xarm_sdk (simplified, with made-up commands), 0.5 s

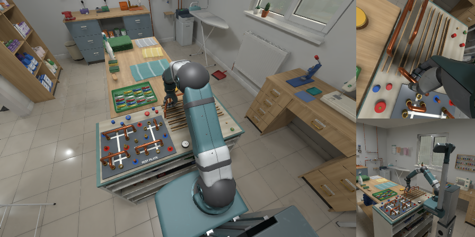R 652 -7 130, 23 56 -80, -30 -74 -60, 9, tips 15 36 124, 24 60 125, 6 60 125. Base. Head -21 51. Camera 11 146 792, 58 -22 -78, -35 -94 0
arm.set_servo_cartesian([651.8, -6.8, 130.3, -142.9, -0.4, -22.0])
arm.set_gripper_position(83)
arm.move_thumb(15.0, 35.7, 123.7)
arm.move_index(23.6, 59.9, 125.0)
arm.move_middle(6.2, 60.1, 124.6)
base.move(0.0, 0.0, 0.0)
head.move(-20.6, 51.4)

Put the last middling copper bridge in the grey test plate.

arm.set_servo_cartesian([628.2, 34.7, 130.3, -143.0, -0.4, 10.5])
arm.set_gripper_position(0)
arm.move_thumb(16.0, 43.9, 121.5)
arm.move_index(22.6, 55.4, 123.4)
arm.move_middle(6.2, 54.6, 122.6)
